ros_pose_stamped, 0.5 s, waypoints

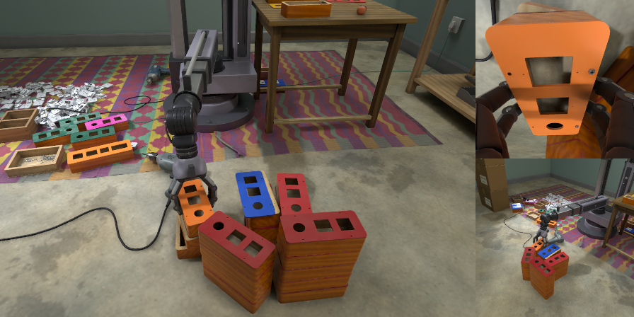R 824 -73 122, 31 7 -95, -21 98 0, 73, tips 18 -47 147, 18 42 146, -18 43 146, -18 -46 146. Camera 1476 -31 762, -80 10 -59, 12 99 1
pose: {position: {x: 0.8242, y: -0.0734, z: 0.1224}, orientation: {x: -0.106, y: 0.981, z: 0.018, w: 0.162}}
gripper: {position: 0.0726}
thumb: {thumb_x: 0.0184, thumb_y: -0.0465, thumb_z: 0.1468}
index: {index_x: 0.0184, index_y: 0.0421, index_z: 0.1463}
middle: {middle_x: -0.0184, middle_y: 0.0425, middle_z: 0.1464}
ring: {ring_x: -0.0184, ring_y: -0.0459, ring_z: 0.1464}

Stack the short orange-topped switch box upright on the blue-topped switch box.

pose: {position: {x: 0.8236, y: -0.0733, z: 0.1551}, orientation: {x: -0.106, y: 0.981, z: 0.018, w: 0.164}}
gripper: {position: 0.0576}
thumb: {thumb_x: 0.0184, thumb_y: -0.0217, thumb_z: 0.1433}
index: {index_x: 0.0184, index_y: 0.0027, index_z: 0.1356}
middle: {middle_x: -0.0184, middle_y: 0.0020, middle_z: 0.1356}
ring: {ring_x: -0.0184, ring_y: -0.0020, ring_z: 0.1354}
